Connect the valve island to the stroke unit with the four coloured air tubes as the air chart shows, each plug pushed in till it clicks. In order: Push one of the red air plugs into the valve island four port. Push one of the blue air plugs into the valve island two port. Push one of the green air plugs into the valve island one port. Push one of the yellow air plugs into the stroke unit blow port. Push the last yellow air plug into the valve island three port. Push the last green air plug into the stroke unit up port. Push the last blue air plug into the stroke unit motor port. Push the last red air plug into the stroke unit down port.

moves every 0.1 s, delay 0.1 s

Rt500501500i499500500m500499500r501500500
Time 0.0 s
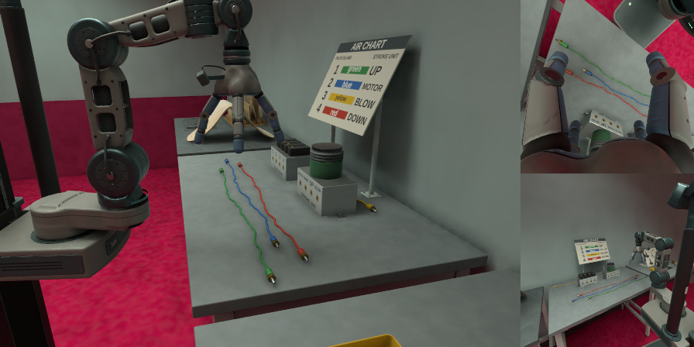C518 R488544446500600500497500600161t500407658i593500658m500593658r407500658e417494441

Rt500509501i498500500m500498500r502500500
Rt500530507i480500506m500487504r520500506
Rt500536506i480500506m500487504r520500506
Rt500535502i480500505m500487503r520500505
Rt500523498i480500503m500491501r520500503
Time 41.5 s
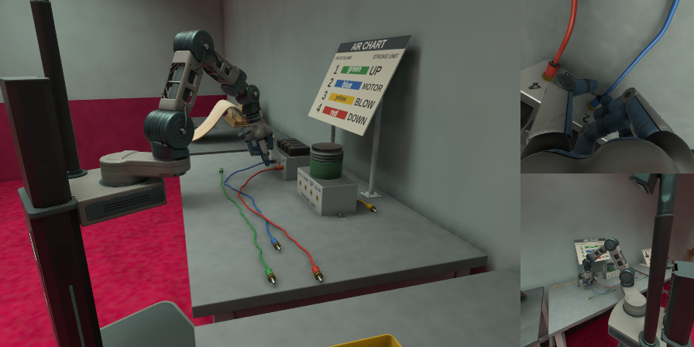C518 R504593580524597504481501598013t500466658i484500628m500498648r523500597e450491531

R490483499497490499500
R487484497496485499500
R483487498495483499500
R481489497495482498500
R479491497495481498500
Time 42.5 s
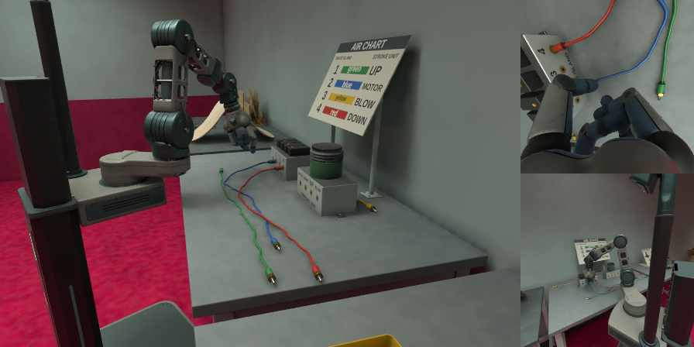C518 R484583577529595505429518568013t500466658i484500628m500498648r523500597e436485519

R474503496496482496500
R475504497497481496500
R476505496497481496500
R476507497497482496500
R477509497497482495500
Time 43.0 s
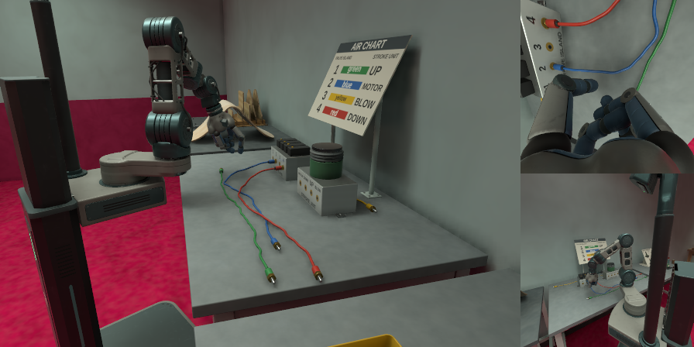C518 R471585575535593511412528538013t500466658i484500628m500498648r523500597e433484512

R479510497498481495500e494501492
R481511497499481495500e492502492
R481513495499482496500e491503495
R484516498499484496500e492503499
R487518499500488497500e493503504
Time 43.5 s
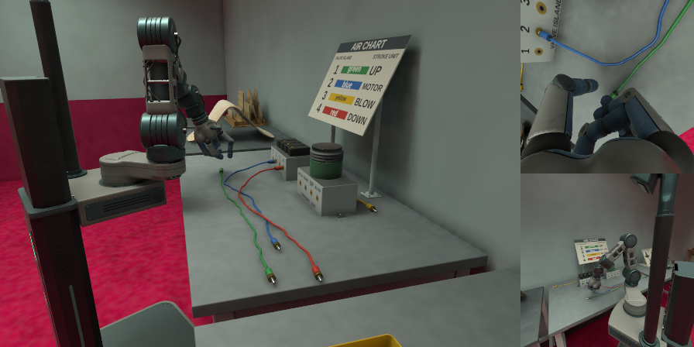C518 R461592574539590520408538506013t500466658i484500628m500498648r523500597e429485510

R491515498500492498500e495503505
R495511499e496503505
R498506500500499500500
hold
hold
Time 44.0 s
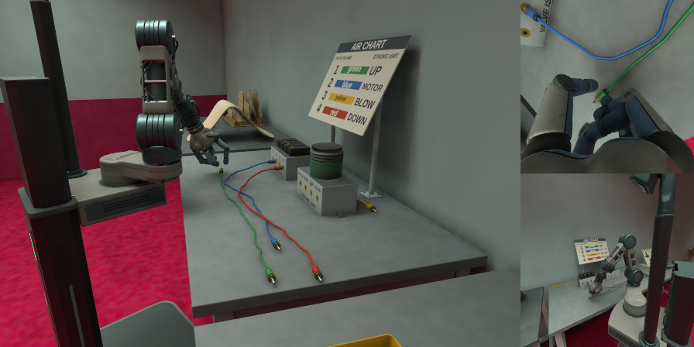C518 R458597574539589523408540499013t500466658i484500628m500498648r523500597e427486512

hold
R501502500
R501505501
R500510502
R500514502
R500515502
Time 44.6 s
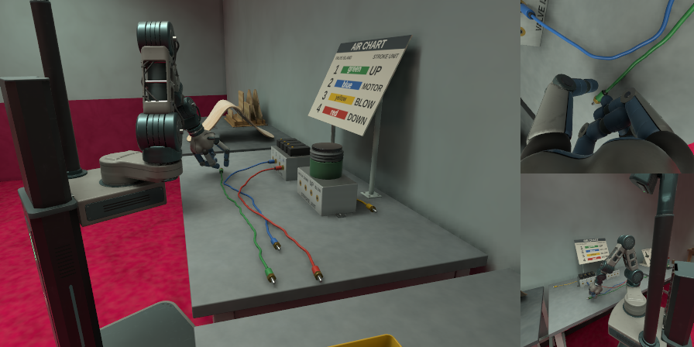C518 R458601575539589523408540500013t500466658i484500628m500498648r523500597e427487516

R500514502
R500511501
R500508500
R500505499
R500503500
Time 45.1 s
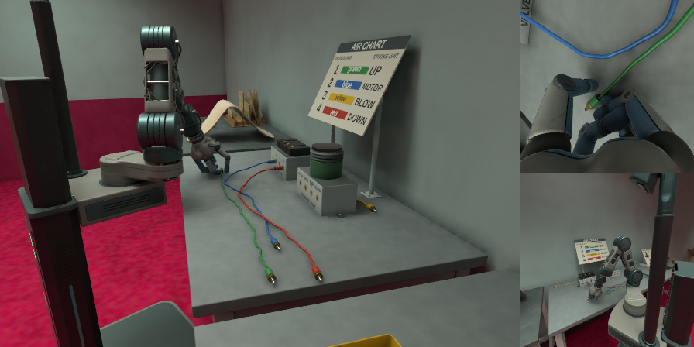C518 R458607575539589523408540499013t500466658i484500628m500498648r523500597e427489522

Rm500498498
Rm500497498
Rm500496498
Rm500496497
Rt500510500m500499500
Rt500513502m500500501
Rt500522495m500499500
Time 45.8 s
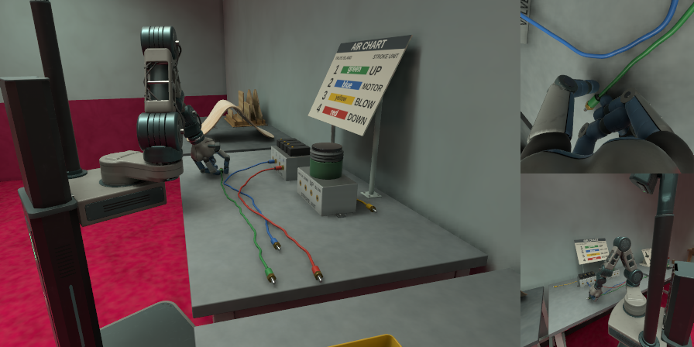C518 R458607575539589523408540500006t500473659i484500628m500497648r523500596e427489522

Rt500527487m500498499
Rt500527484m500498498
Rm500496496
Rm500495495
Rm500492495
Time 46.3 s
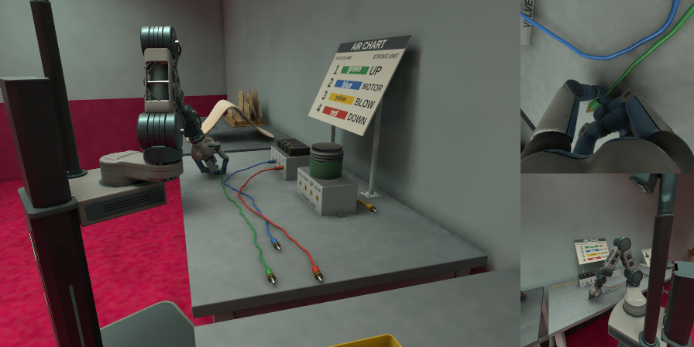C518 R459606575540589523409541500000t500482656i484500628m500499647r523500596e427489522

Rm500490495
Rm500491497
Rm500492498
hold
R499503500
hold
R499500500
R499496500
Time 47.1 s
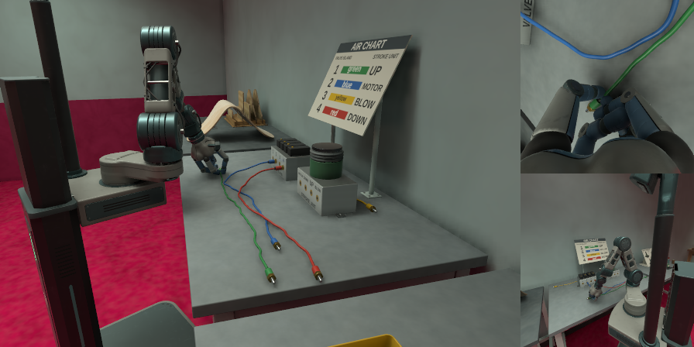C518 R458606575539589523409541500000t500482656i484500628m500498648r523500596e427489522

R500489500500502501500t500521487m500498498
R501483501500504502500t500523486m500496497
R501481502501509503500t500524485m500495496
R502480502501513504500t500524485m500491495
R504481502500516505500t500524484m500490495
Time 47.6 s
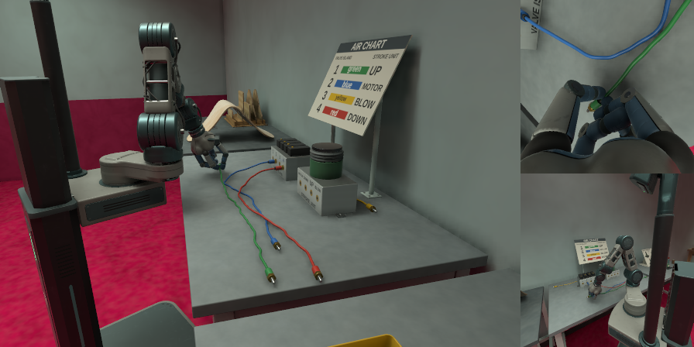C518 R459599575538590520408537509000t500484655i484500628m500500647r523500596e428486515

R506483504501518505500t500524484m500491497
R508486505501519505500
R509487505502518505500
R511488505502518505500
R512489506502519504500
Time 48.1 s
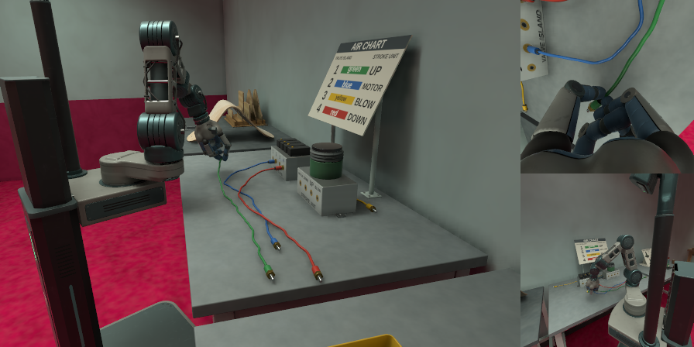C518 R462591577534593510412528540000t500483656i484500628m500499648r523500597e430486515

R513492507503519504500
R514493507503518504500
R516494507504518504500
R516496507504518503500
R517498508504518503500
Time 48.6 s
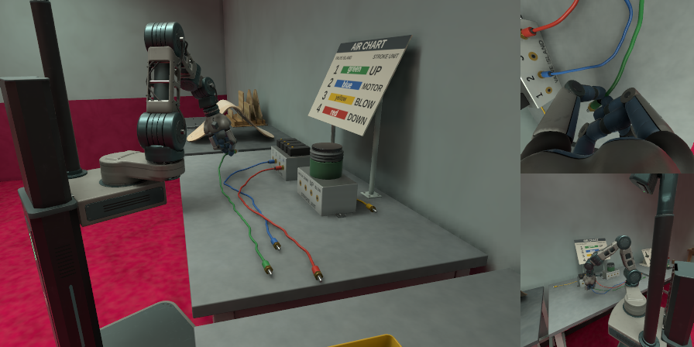C518 R470587580529596505430518569000t500483656i484500628m500499648r523500597e433487520

R518500508504518503500
R519501508505518502500
R519502507505518502500e508509509
R519504507505518502500
R519506507506518502500
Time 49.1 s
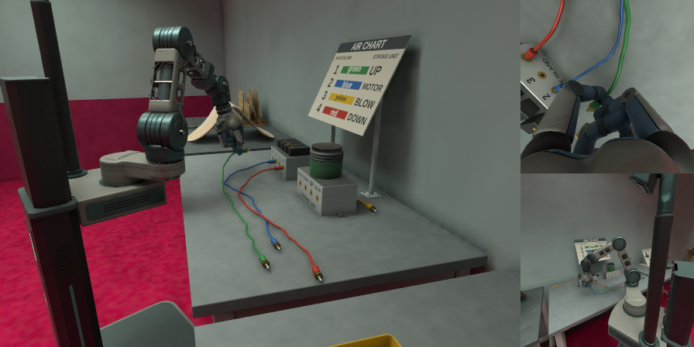C518 R480587584525597503456509590000t500483656i484500628m500499648r523500597e438491525

R521509508506517501500
R523511508505516500500
R525514508503512500500
R524516508502507500500
R518513505502503500500
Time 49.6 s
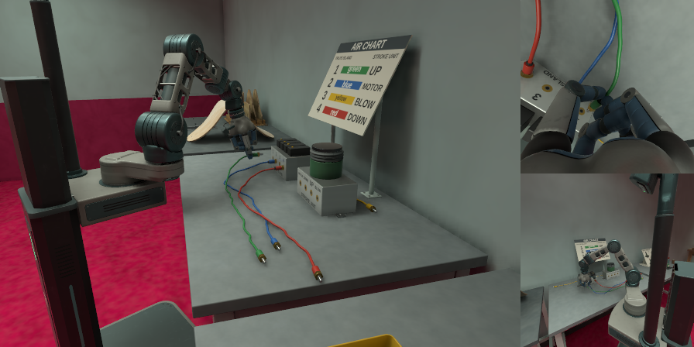C518 R492593589525597503483501598000t500483656i484500628m500499648r523500597e446496533

R511508503501501500500
hold
R501501501
hold
hold
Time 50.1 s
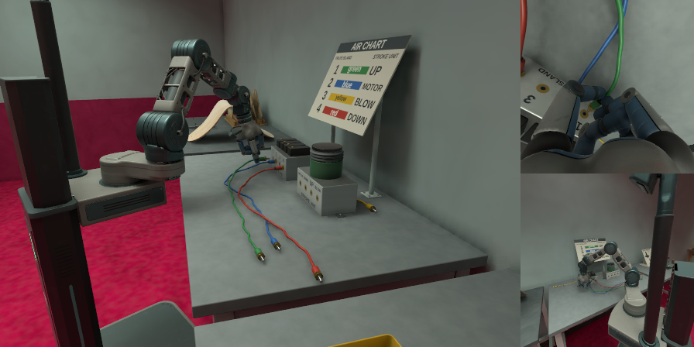C518 R496596590525597504484500599000t500483656i484500628m500499648r523500597e447497534

hold
hold
hold
hold
hold
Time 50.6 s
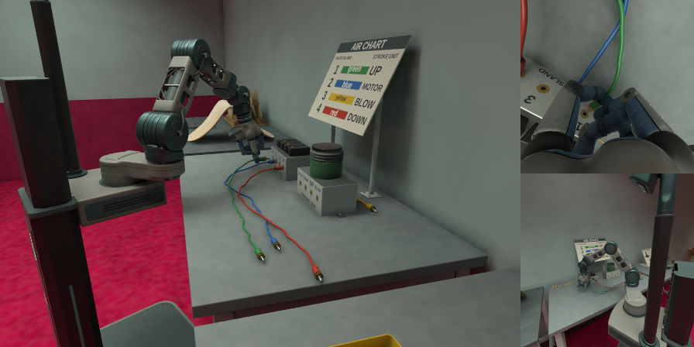C518 R496596590525597504484500599000t500483656i484500628m500499648r523500597e447497534

hold
R501500500
R503500501
R505499502
R506499502
R505500502
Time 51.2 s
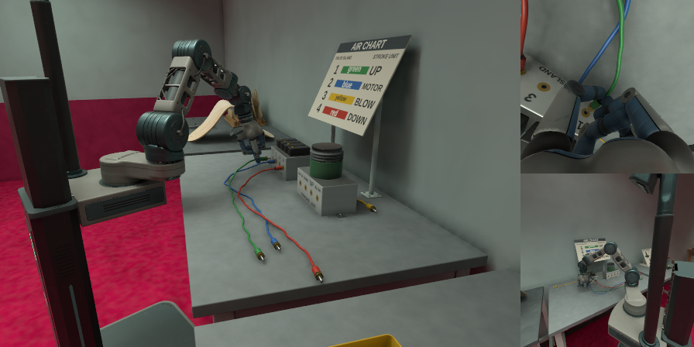C518 R498596590525597504484500599000t500483656i484500628m500499648r523500597e448498535

R505500502
R505499501
R505499501
R504500501
R503500501
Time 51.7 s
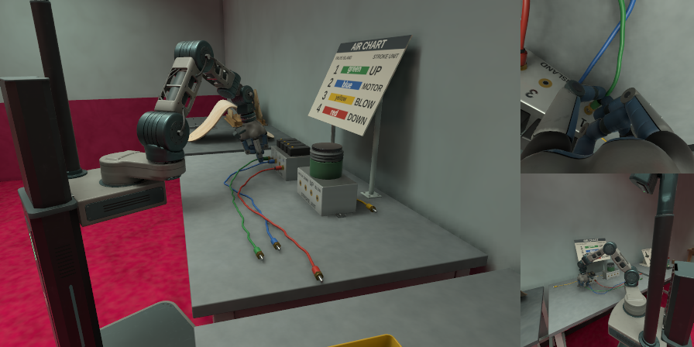C518 R500596591524597504484500599000t500483656i484500628m500499648r523500597e450498536

R503500501
hold
hold
R502500500
hold
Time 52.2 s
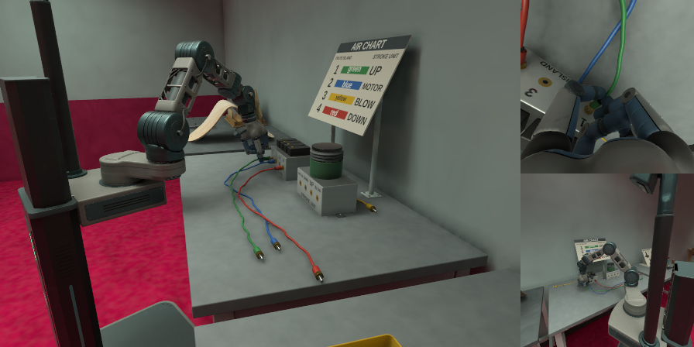C518 R501596591524597504484500599000t500483656i484500628m500499648r523500597e450499536

hold
hold
hold
R504500501
R507500502
R509500502m500496498
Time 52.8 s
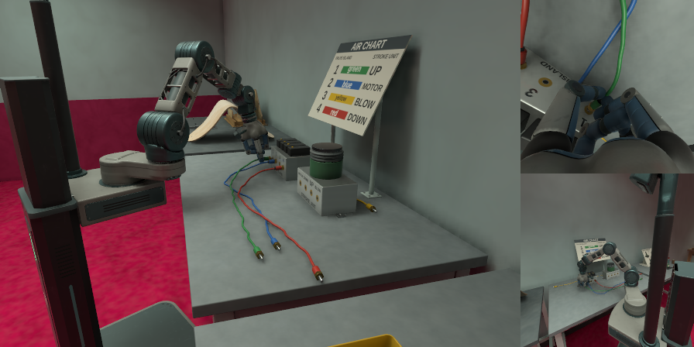C518 R501596591524597504484500599000t500483656i484500628m500499648r523500597e451499537

R509500502t500525483m500494497
R511499502m500491496
R513499503t500526483m500491497
R513499503501501499500m500492498
R512500502
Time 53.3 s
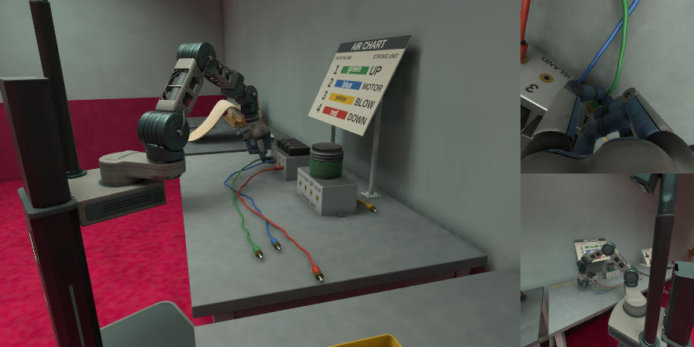C518 R503596592524597503484501599000t500483656i484500628m500499648r523500597e452500538

hold
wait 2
R511500502
R509500501
R506500500
R503500500
